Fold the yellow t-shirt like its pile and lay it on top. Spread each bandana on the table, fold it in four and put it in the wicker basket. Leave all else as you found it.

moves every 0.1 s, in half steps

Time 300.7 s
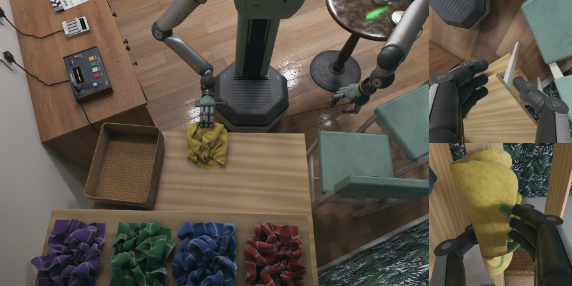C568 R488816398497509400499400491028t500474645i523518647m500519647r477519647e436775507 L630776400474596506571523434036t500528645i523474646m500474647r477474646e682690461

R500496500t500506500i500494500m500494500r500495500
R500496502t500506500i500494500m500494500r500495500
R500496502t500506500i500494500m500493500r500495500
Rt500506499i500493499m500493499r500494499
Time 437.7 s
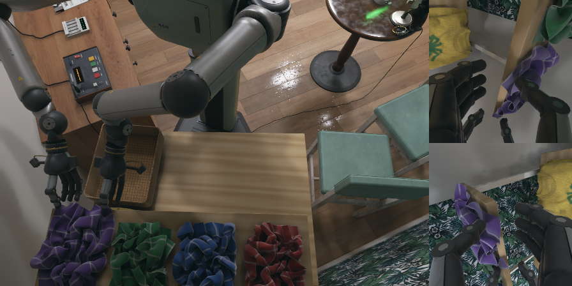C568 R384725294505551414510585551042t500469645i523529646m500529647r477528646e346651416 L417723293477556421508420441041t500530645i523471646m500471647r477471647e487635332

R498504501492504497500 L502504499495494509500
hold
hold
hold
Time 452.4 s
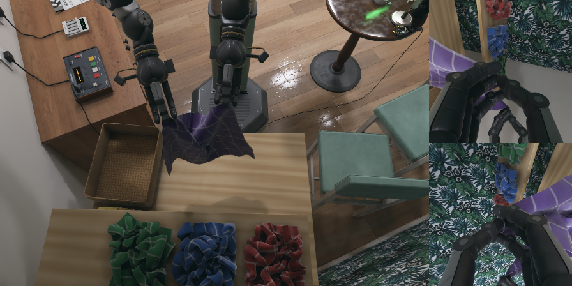C568 R469669335526545415487589543000t500496645i523499645m500512649r477495644e390627444 L508667347488545412493411455000t500503644i523493645m500490649r477505644e578595420

R506500498 L520502494500502500500
R506504494 L530504487
R508506492500502500500 L538506483500504500500
R508508490 L545508477500504500500
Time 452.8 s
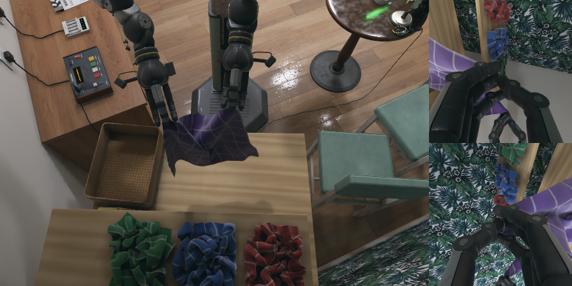C568 R469670334525545414487589543000t500496645i523499645m500512649r477495644e391627442 L513668344486545412492411455000t500503644i523493645m500490649r477505644e585596419

R508508490500502500500 L547508477500504502500
R508506490 L545508477500504502500
R506506490500502500500 L547508477502504500500
R506506488 L545508477500504500500e552516503
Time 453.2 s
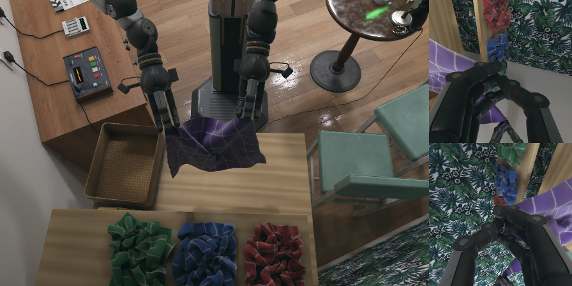C568 R471672331525545414488589544000t500496645i523499645m500512649r477495644e393627440 L522670338484546413492411455000t500503644i523493645m500490649r477505644e598600419

R508508488500502502500 L545508477500506500500e550516505
R506508490 L547508477
R508506490500502500500 L547508475500504500500
R508506488 L545508477500506500500e554536501
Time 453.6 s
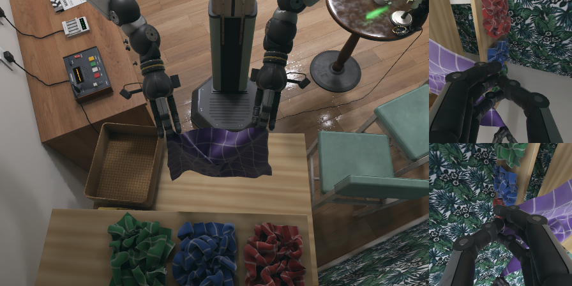C568 R471674328523546414487589544000t500496645i523499645m500512649r477495644e395628437 L531672332481546413490411455000t500503644i523493645m500490649r477505644e609604420

R506508488502502500500 L547508477e560546501
R506508490 L547508475500504502500
R508506490500502500500 L545508475502504500500
R506506488 L543508477500504500500e542536505
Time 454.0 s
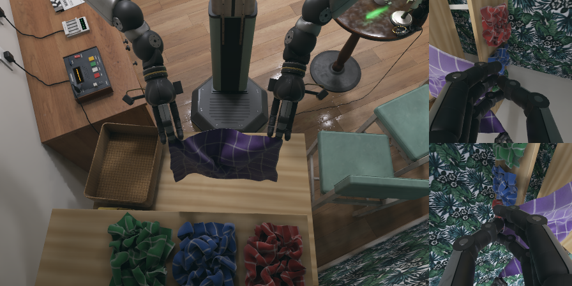C568 R473677324522547414488588545000t500496645i523499645m500512649r477495644e398628434 L543675325478547414488412455000t500503644i523493645m500490649r477505644e621611421

R504506488500502500500 L543508477500506500500e546546505
R504508490 L543510477e536538505
R506508492500502500500 L538506481500504500500
R502504494 L528504487
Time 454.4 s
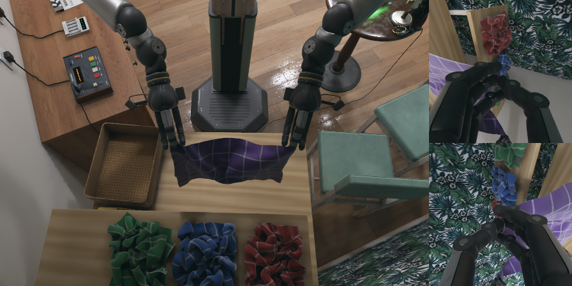C568 R474679321521547414489588545000t500496645i523499645m500512649r477495644e400628431 L552677320475547415487412455000t500503644i523493645m500490649r477505644e629619423

R500500498 L518502492
L508500498
R500498502 L502498502
hold
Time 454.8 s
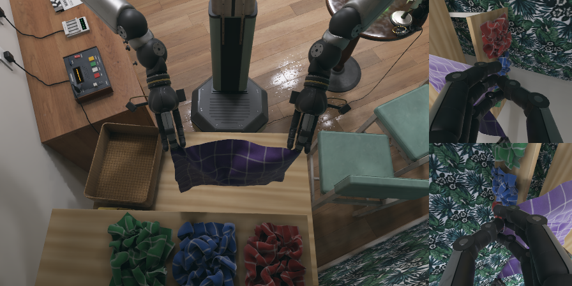C568 R474679320520547414489588545000t500496645i523499645m500512649r477495644e400629431 L554677318475547415486412455000t500503644i523493645m500490649r477505644e631620424

hold
hold
hold
R500498504
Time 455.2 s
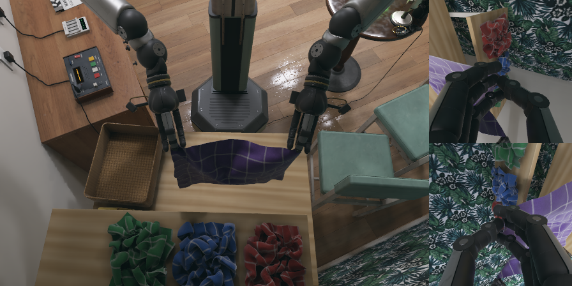C568 R474679320520547414489588545000t500496645i523499645m500512649r477495644e400629431 L554677318475547415486412455000t500503644i523493645m500490649r477505644e631620424

R498498506 L498498504
hold
hold
L500498504
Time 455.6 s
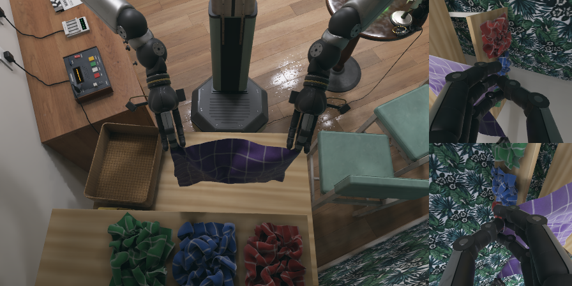C568 R474679321521547414489588545000t500496645i523499645m500512649r477495644e400629431 L554677318475547415486412455000t500503644i523493645m500490649r477505644e631620424

hold
hold
hold
hold
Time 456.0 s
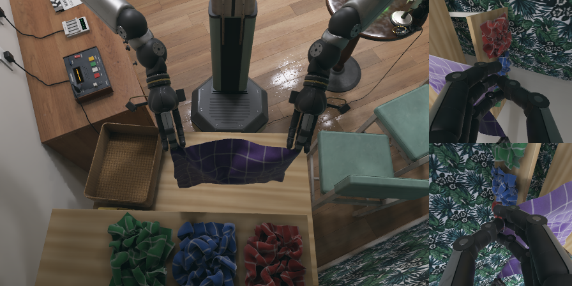C568 R474679321521547414489588545000t500496645i523499645m500512649r477495644e400629431 L554677318475547415486412455000t500503644i523493645m500490649r477505644e631620424

hold
hold
R500500498 L502500498
R498502494 L502502494
R496506490 L502506490
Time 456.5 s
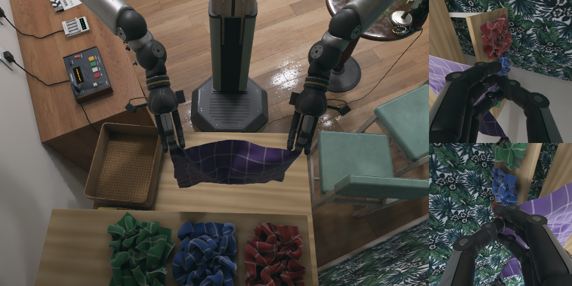C568 R473680319520547414489588545000t500496645i523499645m500512649r477495644e400629430 L554678317475547415486412455000t500503644i523493645m500490649r477505644e630620423

R496508486 L504508486
R496512482 L506512482
R496514480 L505514478
R493516476 L505516476
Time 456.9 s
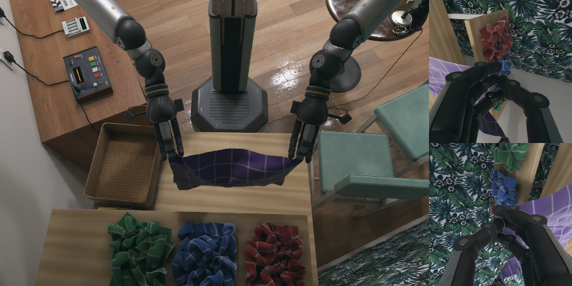C568 R472683314521547414489588545000t500496645i523499645m500512649r477495644e401631429 L555681312475547415487412455000t500503644i523493645m500490649r477505644e629622421

R491520474 L505520474e496534482
R491524472 L507526472
R491524470e520510480 L507526470
R491526470 L505526472
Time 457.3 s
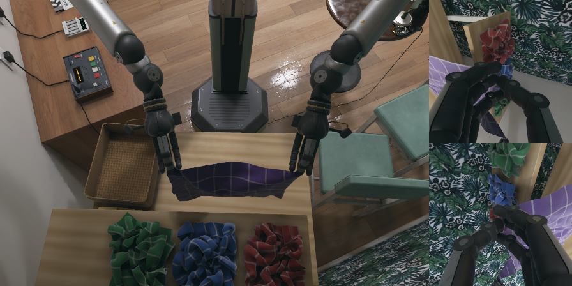C568 R470689307520547414489588545000t500496645i523499645m500512649r477495644e404633425 L557687305475547415486412455000t500503644i523493645m500490649r477505644e627628418

R493526472 L505530474
R493530476 L505530476
R493530478 L505530478
R496530480 L506530480
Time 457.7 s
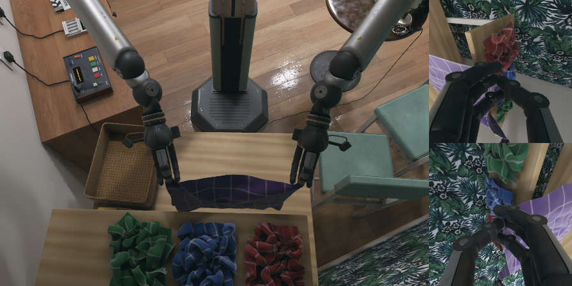C568 R469696301521547414489588546000t500496645i523499645m500512649r477495644e407637422 L558694299475547415487412455000t500503644i523493645m500490649r477505644e625633414

R496532482 L504534482
R496534482 L504534482
R496536482 L504536482
R496534484 L504534486
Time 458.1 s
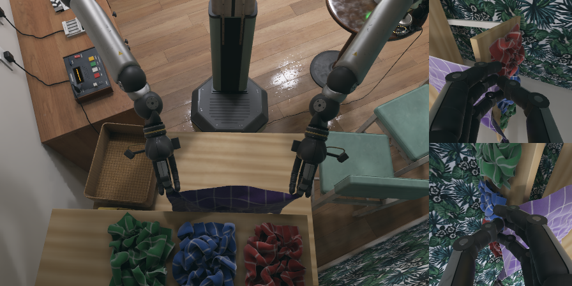C568 R468704297520547414489588545000t500496645i523499645m500512649r477495644e410642419 L558703294475547415486412455000t500503644i523493645m500490649r477505644e622638411

R496532488 L502532488
R498530492 L502528490
R498524492 L502526494
R498520494 L502520496
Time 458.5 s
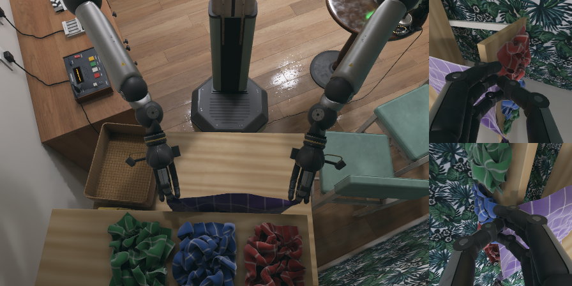C568 R467711294521547414489588545000t500496645i523499645m500512649r477495644e412646417 L559709291475547415487412455000t500503644i523493645m500490649r477505644e619642409

R500516498 L500518498
R500514500 L500512498
R500510500 L500508500e496524496
Re514498492 L502504502
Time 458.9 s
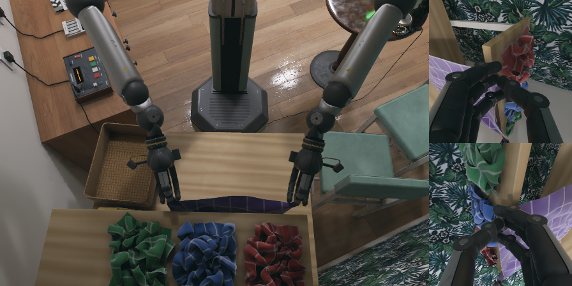C568 R467715293520547414489588546000t500496645i523499645m500512649r477495644e413648416 L559713290475547415487412455000t500503644i523493645m500490649r477505644e619646408

hold
L500496502
hold
hold
